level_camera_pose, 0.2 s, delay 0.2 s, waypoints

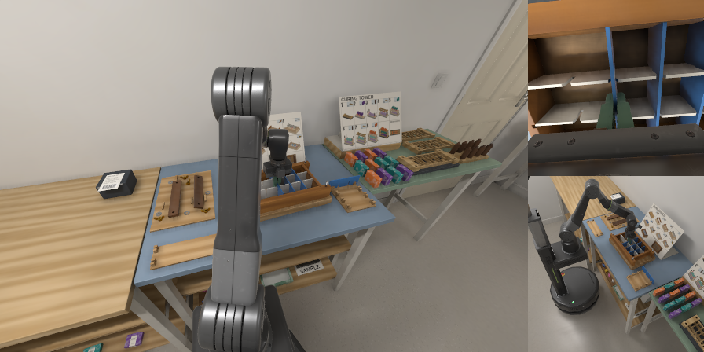R 55 563 641, 0 100 0, 95 0 31, 3. Base. Camera 1490, 0 62 78, 100 0 0
R514641410500600500595500531003 B500500500

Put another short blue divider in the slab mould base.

R514642410500600500594500533024
